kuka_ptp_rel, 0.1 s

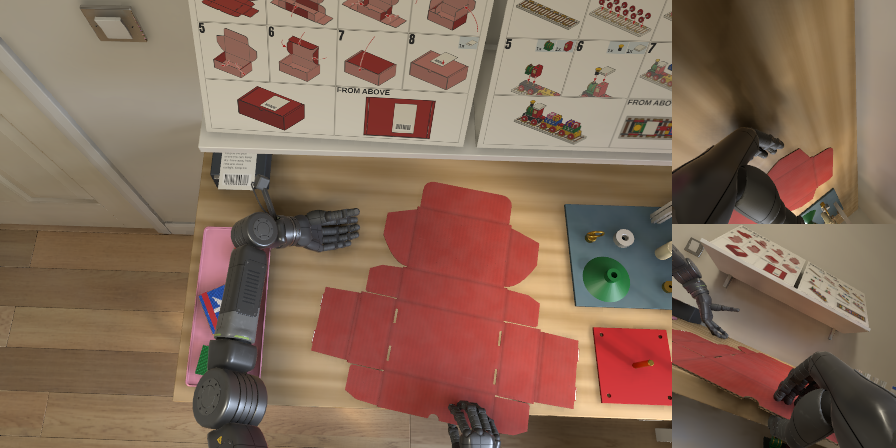R joints 39 29 -85 119 -47 -61 96, 418 52 9, 59 44 -68, 69 15 70, 18, tips 15 25 124, 21 56 126, 4 60 125, -13 62 122, -28 55 110. L joints 64 41 -33 36 103 -70 91, 690 388 79, 56 -83 3, -15 -6 99, 96, tips 15 12 123, 21 -105 125, 4 -106 125, -13 -107 122, -28 -105 102. Torso joints 207. Base. Camera 317 255 1163, 30 14 -94, 41 -91 -1

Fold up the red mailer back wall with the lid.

R: PTP_REL {A1 0.76, A2 0.06, A3 -0.20, A4 0.50, A5 0.76, A6 -0.47, A7 -0.27}
R: GRIP(15.2)
R: SET_middle({middle_x 0.0, middle_y -1.0, middle_z 0.0})
R: SET_ring({ring_x 0.0, ring_y -1.1, ring_z 0.0})
L: PTP_REL {A1 -0.01, A2 0.08, A3 0.01, A4 0.20, A5 0.00, A6 0.00, A7 0.14}
